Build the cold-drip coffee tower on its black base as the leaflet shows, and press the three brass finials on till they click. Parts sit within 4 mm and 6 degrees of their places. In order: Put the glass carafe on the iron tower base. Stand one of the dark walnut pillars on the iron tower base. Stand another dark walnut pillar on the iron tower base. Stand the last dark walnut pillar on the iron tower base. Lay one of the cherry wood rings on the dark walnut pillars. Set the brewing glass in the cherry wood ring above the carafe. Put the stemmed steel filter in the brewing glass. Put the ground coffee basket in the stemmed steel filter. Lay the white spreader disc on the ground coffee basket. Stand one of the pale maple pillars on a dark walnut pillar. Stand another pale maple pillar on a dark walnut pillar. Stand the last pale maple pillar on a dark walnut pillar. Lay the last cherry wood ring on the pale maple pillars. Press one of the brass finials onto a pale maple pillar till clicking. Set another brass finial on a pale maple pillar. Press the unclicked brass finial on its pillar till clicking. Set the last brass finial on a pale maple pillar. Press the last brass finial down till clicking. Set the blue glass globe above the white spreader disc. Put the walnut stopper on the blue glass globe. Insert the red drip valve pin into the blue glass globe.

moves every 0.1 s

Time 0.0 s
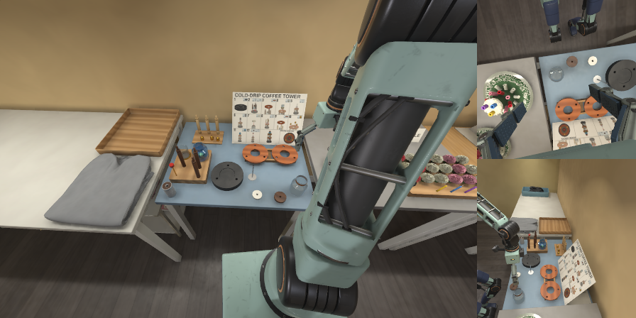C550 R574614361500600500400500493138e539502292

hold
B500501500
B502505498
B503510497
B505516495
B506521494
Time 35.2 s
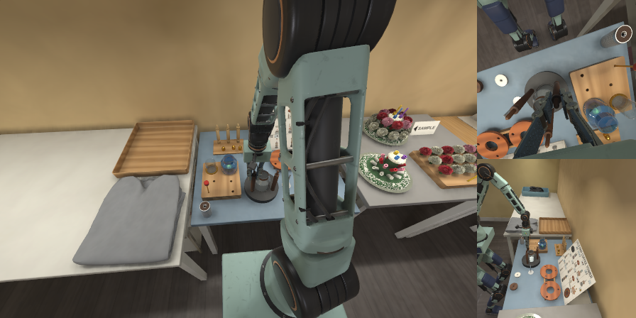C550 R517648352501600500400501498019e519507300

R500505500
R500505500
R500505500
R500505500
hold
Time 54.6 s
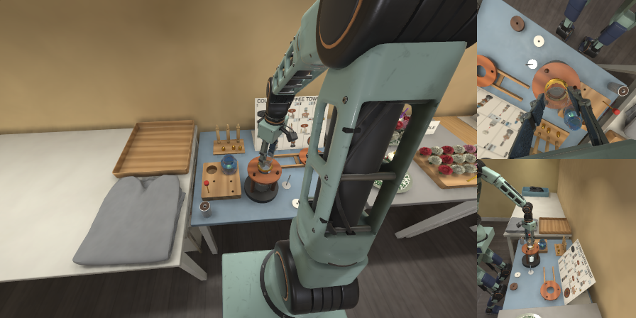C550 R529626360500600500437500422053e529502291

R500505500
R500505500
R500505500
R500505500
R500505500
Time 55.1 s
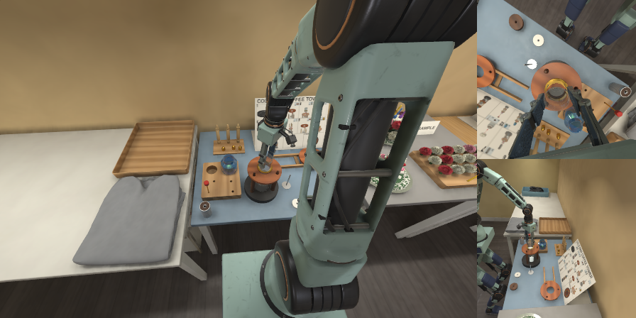C550 R529629360500600500437500422053e529502293

R500505500
R500505500
R500504500
R500503500
hold
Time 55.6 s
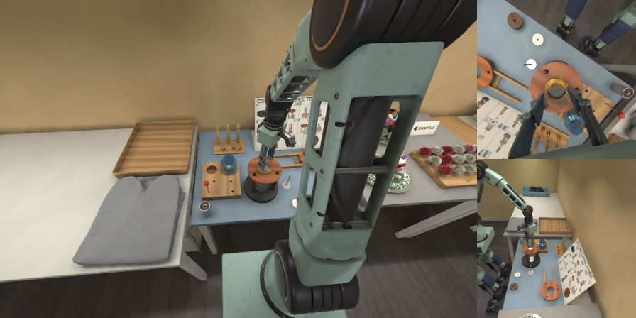C550 R529631360500600500437500422053e529503294

hold
R500500500
hold
hold
hold
R500500500500500500517
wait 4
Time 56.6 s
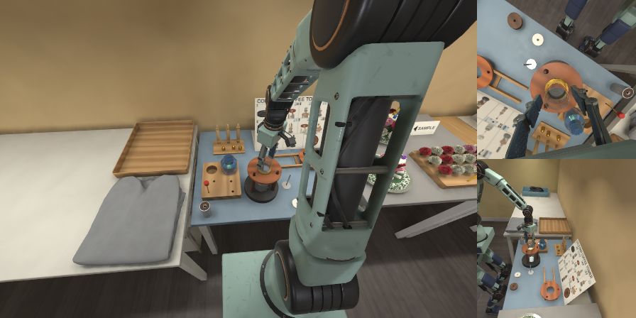C550 R529631360500600500437500422070e529503294

hold
R500497500
R500489500
R501479500
R503469500
R509467501500499500500
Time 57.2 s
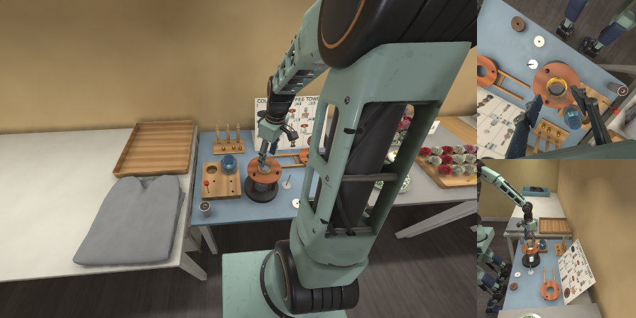C550 R529623360500600500437500422070e530501289

R520476503500498500500
R532492504500497500500
R543508505500496500500
R546520505499495500500
R546529505500495499500
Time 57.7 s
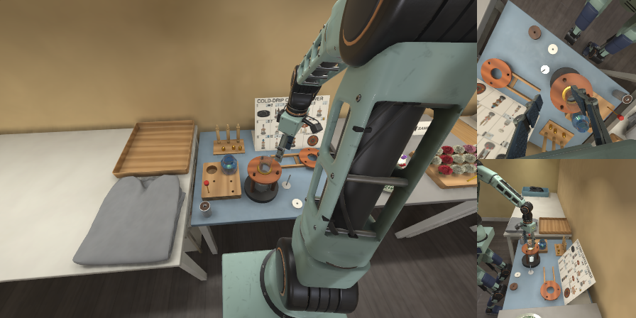C550 R547621362500600500443500418070e534502291

R540535505500495499500
R531541503500495499500
R522547503501495499500
R511549501501496500500
R503545500501497500500
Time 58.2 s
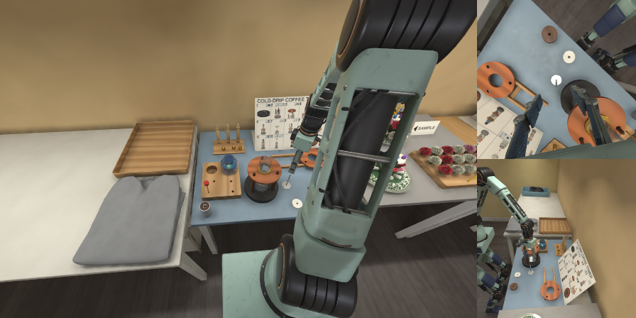C550 R562644364500600500450500413070e542510306

R500534500501498499500
R499522500
R499510499
R500502499500500500500
R500499500
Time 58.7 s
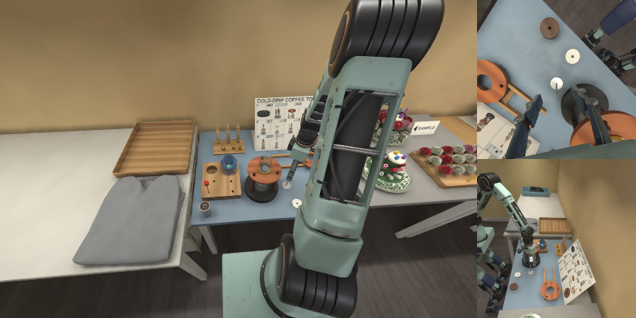C550 R562654363501600500452501412070e544515312

hold
R500502500500500500460
R499507500500500500460
R499514501500500500460
R499519501500500500465
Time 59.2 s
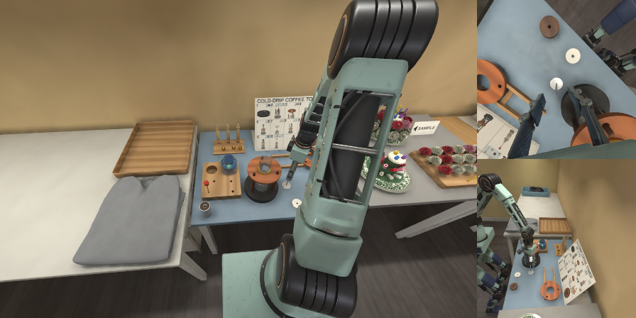C550 R562657364501600500452501412050e545516314

R500519501
R501515500
R500510500
R500505500
hold
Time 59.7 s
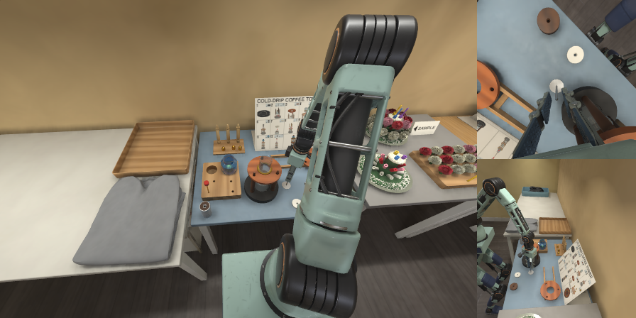C550 R562664364500600500452501412028e546520319

hold
R500499500500500500472
hold
hold
hold
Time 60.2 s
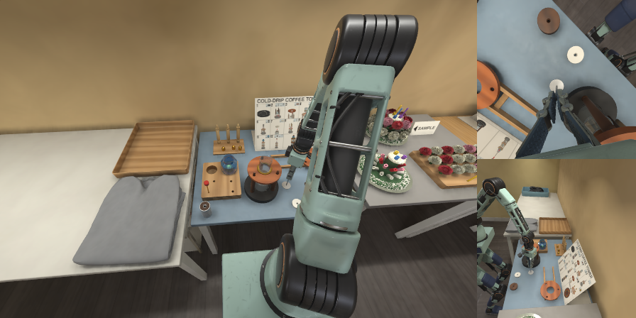C550 R562664364500600500452501412005e546520319

hold
hold
hold
R500493500
R500483500
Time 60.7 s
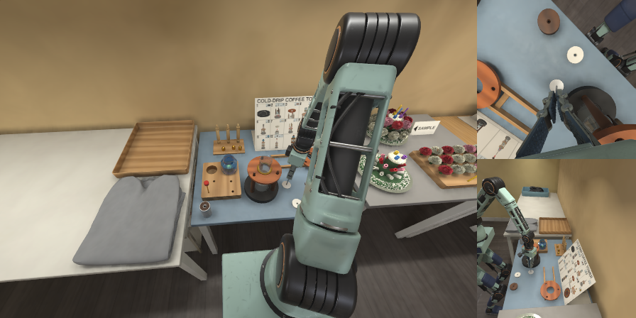C550 R562662364501600501452501412004e546520318

R500469500
R500458499
R500449500
R500446500
R500445500
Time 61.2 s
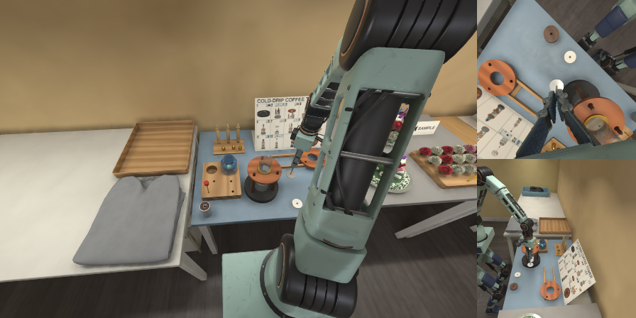C550 R562637364501600501452501412004e542508304

R499445500
R495446500
R489448499
R477452498
R465460496
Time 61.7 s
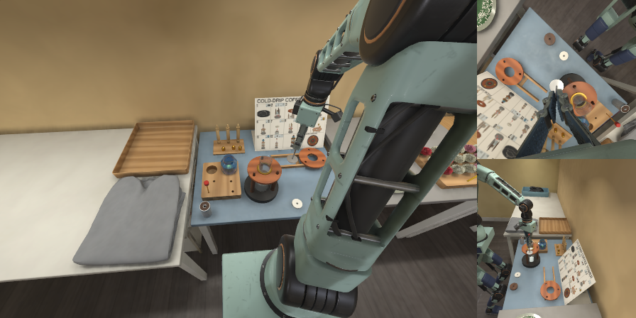C550 R557611363500600501452501412004e537501287

R455470495499499500500
R450478495
R452488495
R457497495
R471507497
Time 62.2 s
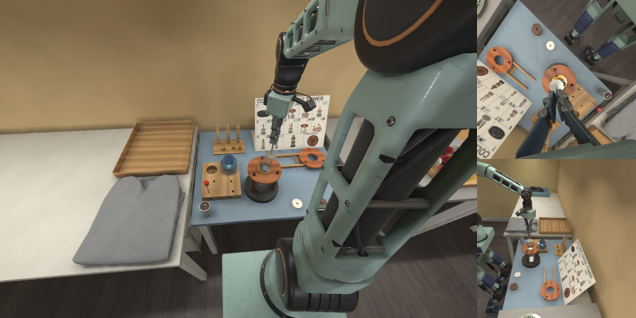C550 R531602360501600500453501412004e532498279

R486515499
R496513500
R500506500
hold
hold
hold
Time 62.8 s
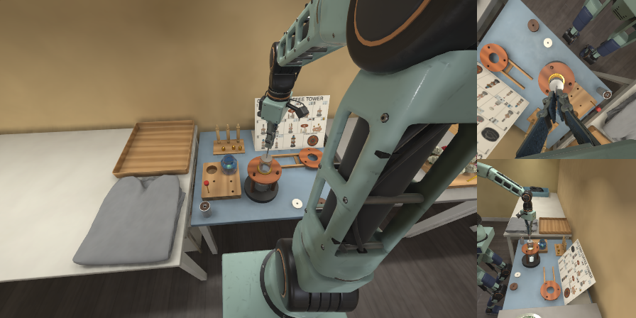C550 R529606360500600500453500412004e531498281

R500501500
R500503500
R500504500501500501500
R500504500
R500504500
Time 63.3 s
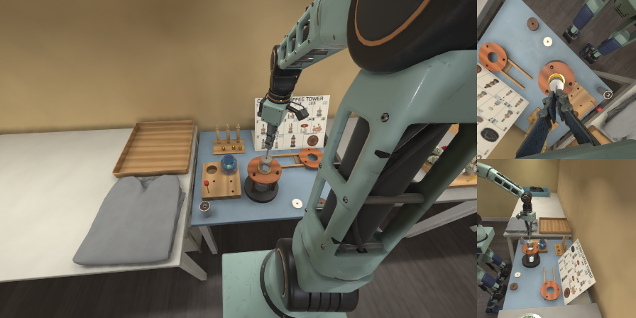C550 R529608360499600501453501412004e531498281

R500504500
R500504500
R500504500
R500503500
hold
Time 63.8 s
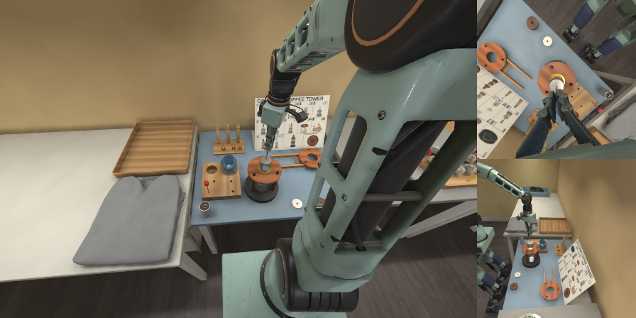C550 R529609360499600501453501412004e531499282

hold
R500507500
R500514500
R500519500499500499500
R500522500
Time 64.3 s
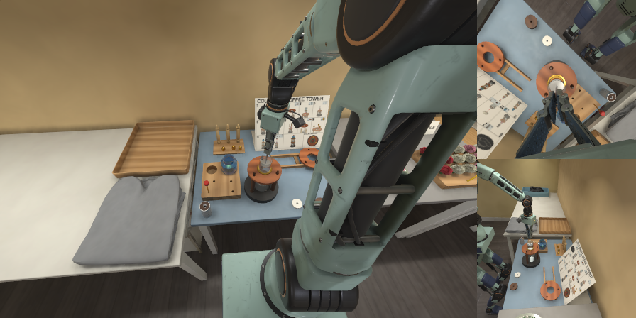C550 R529616360500600500453500412004e531499284

R500524500
R500522500
R500517500
R500513500
hold
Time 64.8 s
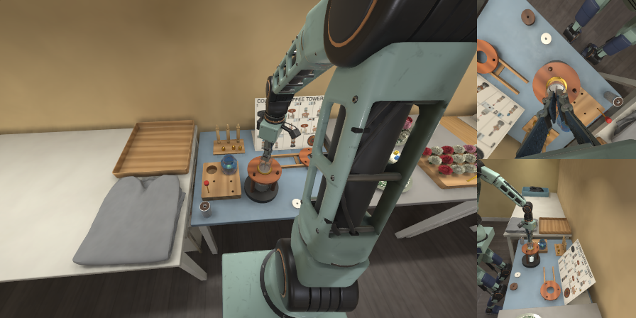C550 R529625360500600500453500412004e531501290

R500502500
hold
hold
R500500500500500500515
hold
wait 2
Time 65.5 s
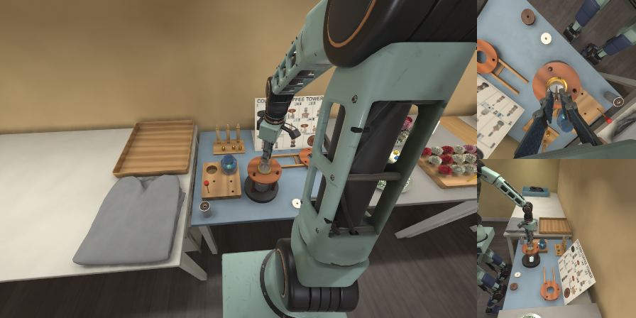C550 R529626360500600500453501412021e531502291

hold
hold
R500496500
R500488500
R499478500
R498469499
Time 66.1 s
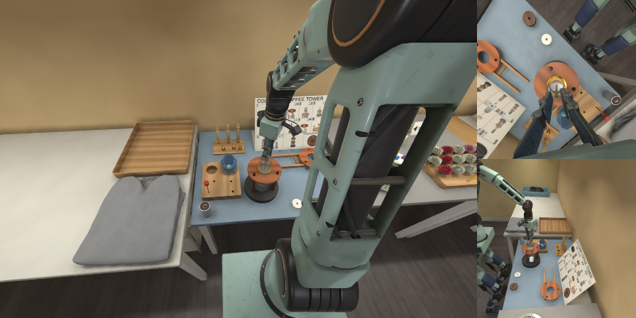C550 R529621360500600500453501412021e531500288

R491470495
R481480490
R470495484
R463509480
R459518478
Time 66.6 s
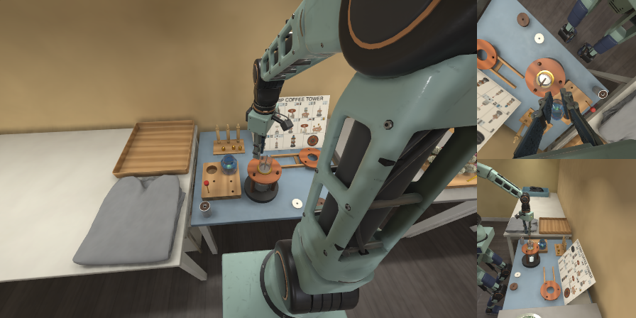C550 R517613354501600501453501412021e529498279

R459523478
R459525478
R458526478
R459525479
R460526478
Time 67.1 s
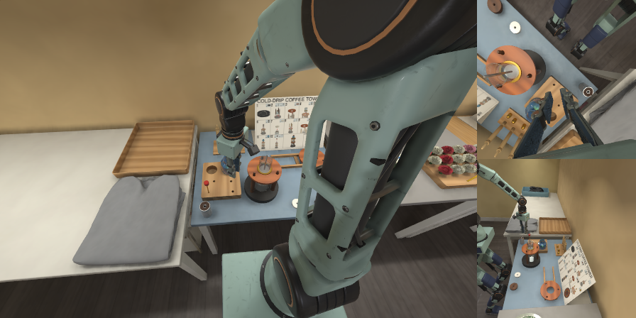C550 R494627342501600500453501412021e524499282

R460526479500501501500
R460526479
R462527480e475509514
R463531480
R467534483
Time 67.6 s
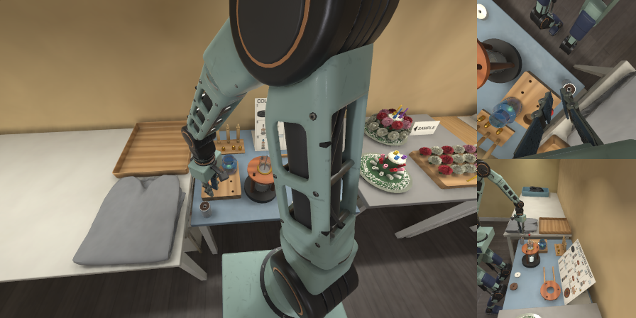C550 R475640332501600500452501412021e511504290

R473537486
R482534491
R491527495
R497517498
hold
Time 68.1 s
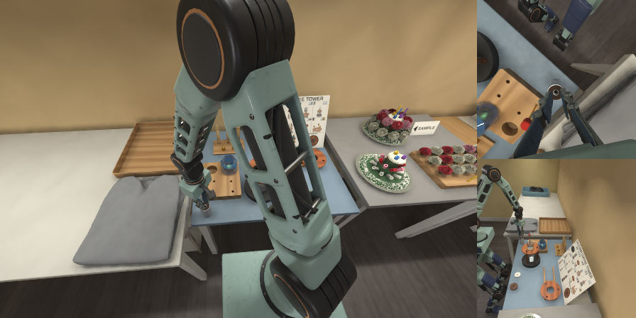C550 R464658326500600500452500412021e499512299

R500501500
hold
R500500500
R500500500500500500540
R500500500500500500540
R500500500500500500540
